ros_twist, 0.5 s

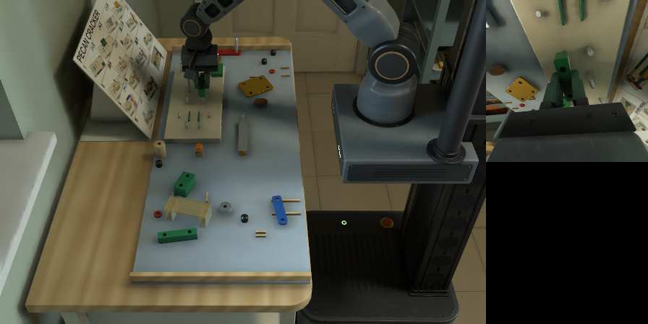R 538 -126 89, 0 0 -100, 100 1 0, 17. Base. Camera 375 1151 1025, 3 -71 -70, -100 -2 -2

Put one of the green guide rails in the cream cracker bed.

twist: {linear: {x: 0.001, y: 0.000, z: -0.059}, angular: {x: 0.00, y: 0.00, z: 0.00}}
gripper: {position: 0.000}
cmd_vel: {linear: {x: 0.000, y: 0.000}, angular: {z: 0.000}}
